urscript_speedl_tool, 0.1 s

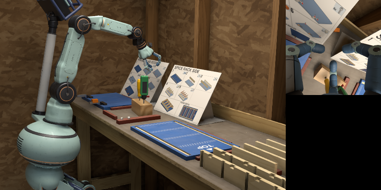R 67 305 2417, 46 85 24, 51 -3 -86, 41, tips 0 -28 133, 24 15 133, -25 14 133. Base. Camera 548, 0 19 98, 100 0 0

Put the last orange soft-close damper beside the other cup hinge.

speedl(in_tool([0.161, 0.038, 0.006, 0.00, 0.22, 1.04]), a=5)
rq_move(181)
set_thumb([0.000, 0.000, 0.000])
set_index([0.000, 0.000, 0.000])
set_middle([0.000, 0.000, 0.000])
set_base([0.000, 0.000, 0.00])
